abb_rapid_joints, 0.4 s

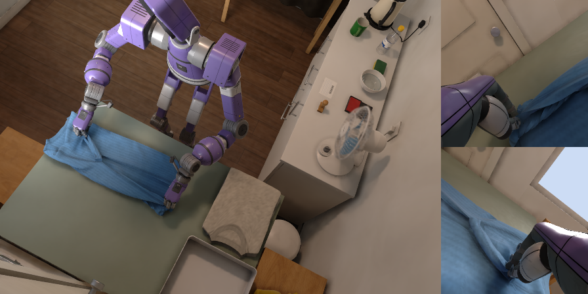R joints 18 39 -11 117 14 -57 31, 475 -262 842, 21 0 -98, 98 -1 21, 0, tips 13 42 124, 21 48 125, 2 50 125, -13 47 122. L joints 39 31 -23 98 13 -53 29, 576 230 840, 24 0 -97, -97 1 -24, 0, tips 15 -45 121, 16 -59 125, 3 -55 124, -12 -52 122. Torso joints 463. Base. Camera 957 378 2426, -42 -3 -91, -42 89 16
T_ROB_R: MoveAbsJ [18.0,38.8,-11.3,117.2,14.2,-56.7,30.8], vmax, fine, tool0;
T_ROB_R: g_MoveTo 0.0;
T_ROB_R: Set_thumb [13.3,41.8,124.3];
T_ROB_R: Set_index [21.5,48.0,124.9];
T_ROB_R: Set_middle [1.6,49.7,125.3];
T_ROB_R: Set_ring [-12.6,47.0,122.0];
T_ROB_L: MoveAbsJ [38.5,31.4,-22.5,97.7,13.1,-53.5,28.8], vmax, fine, tool0;
T_ROB_L: g_MoveTo 0.0;
T_ROB_L: Set_thumb [14.9,-45.4,121.0];
T_ROB_L: Set_index [16.2,-59.1,125.2];
T_ROB_L: Set_middle [3.3,-54.9,124.5];
T_ROB_L: Set_ring [-12.4,-51.7,121.6];
Set_torso [462.6];
Set_base [0.0,0.0,0.0];

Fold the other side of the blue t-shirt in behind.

T_ROB_R: MoveAbsJ [16.8,38.6,-10.8,117.8,13.1,-55.5,31.1], vmax, fine, tool0;
T_ROB_R: Set_thumb [19.6,77.2,104.7];
T_ROB_R: Set_index [18.6,27.9,113.7];
T_ROB_R: Set_middle [4.7,39.0,119.2];
T_ROB_L: MoveAbsJ [37.1,31.9,-21.8,99.9,11.9,-53.2,29.5], vmax, fine, tool0;
T_ROB_L: Set_thumb [19.2,-69.4,108.0];
T_ROB_L: Set_index [19.6,-38.0,116.4];
T_ROB_L: Set_middle [4.3,-47.0,120.5];
Set_base [0.1,0.1,0.0];
